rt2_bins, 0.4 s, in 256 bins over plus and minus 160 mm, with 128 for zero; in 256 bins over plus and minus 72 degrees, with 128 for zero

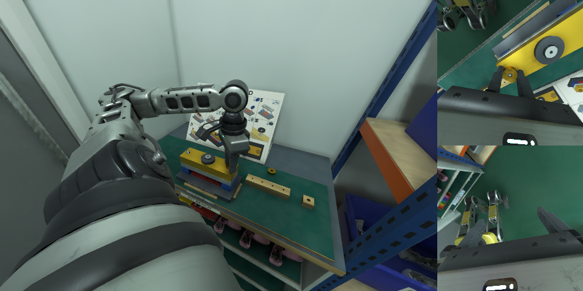R 200 -299 1053, 0 0 -100, 0 -100 0, 110. L 293 338 944, 0 0 -100, 29 96 0, 29. Base. Head 58 35. Camera 86 74 1251, 43 69 -58, 85 -53 0

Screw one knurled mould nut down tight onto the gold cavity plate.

0 128 128 128 128 128 128 0 128 128 128 128 128 128 153 128 128 128 128 128
